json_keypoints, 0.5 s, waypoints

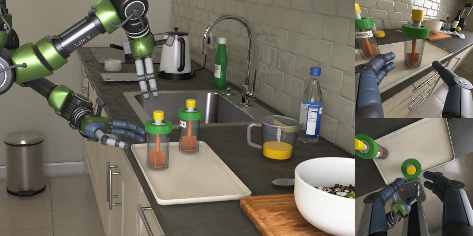R 470 -198 213, 22 -10 -97, -27 -96 4, 39, tips 0 -29 145, 12 28 146, -12 28 146. L 429 -153 68, 79 -59 -18, -60 -80 0, 77, tips 0 48 145, 12 -46 146, -12 -47 146. Camera 225 -1434 501, 24 93 -27, 97 -24 4
{"right": {"points": [443.9, -185.2, 329.0, 478.0, -169.0, 211.3, 462.0, -226.2, 213.8], "thumb": [0.0, -28.6, 145.1], "index": [11.5, 27.8, 146.5], "middle": [-11.5, 28.2, 146.3]}, "left": {"points": [334.5, -82.5, 89.0, 400.3, -192.0, 68.0, 458.2, -114.2, 67.5], "thumb": [0.0, 47.6, 145.3], "index": [11.5, -46.2, 146.3], "middle": [-11.5, -46.7, 146.2]}}

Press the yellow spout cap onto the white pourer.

{"right": {"points": [420.4, -190.4, 342.6, 458.6, -170.0, 226.8, 442.5, -227.5, 226.7], "thumb": [0.0, -29.0, 144.9], "index": [11.5, 28.5, 146.2], "middle": [-11.5, 28.3, 146.3]}, "left": {"points": [311.4, -65.7, 94.5, 377.1, -175.5, 74.0, 435.4, -97.1, 73.5], "thumb": [0.0, 48.5, 145.2], "index": [11.5, -47.1, 146.3], "middle": [-11.5, -47.4, 146.1]}}
